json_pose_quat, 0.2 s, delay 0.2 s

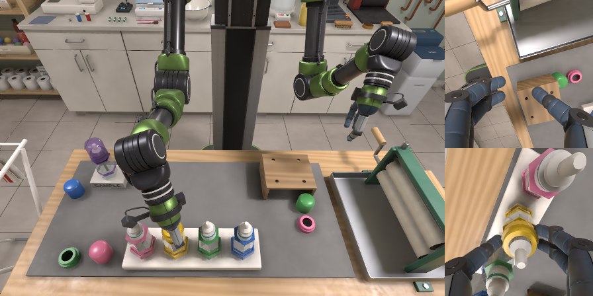R 737 -196 145, -1 0 -100, -86 -50 1, 43, tips 0 -30 145, 12 29 146, -12 31 147. L 473 298 234, 0 0 -100, 93 -36 0, 36, tips 0 27 145, 12 -27 147, -12 -26 147. Base. Camera 988 -83 734, -66 1 -75, 0 100 2
{"right": {"position": [0.737, -0.196, 0.145], "rotation": [0.003, 0.867, -0.498, -0.005], "gripper": 0.043, "thumb": [0.000, -0.030, 0.145], "index": [0.012, 0.029, 0.146], "middle": [-0.012, 0.031, 0.147]}, "left": {"position": [0.473, 0.298, 0.234], "rotation": [0.000, 0.826, 0.564, -0.002], "gripper": 0.036, "thumb": [0.000, 0.027, 0.145], "index": [0.012, -0.027, 0.147], "middle": [-0.012, -0.026, 0.147]}, "base": [0.000, 0.000, 0.000]}

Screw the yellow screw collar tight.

{"right": {"position": [0.738, -0.195, 0.147], "rotation": [-0.003, 0.794, -0.607, 0.000], "gripper": 0.030, "thumb": [0.000, -0.029, 0.145], "index": [0.012, 0.028, 0.146], "middle": [-0.012, 0.030, 0.146]}, "left": {"index": [0.012, -0.027, 0.146]}}
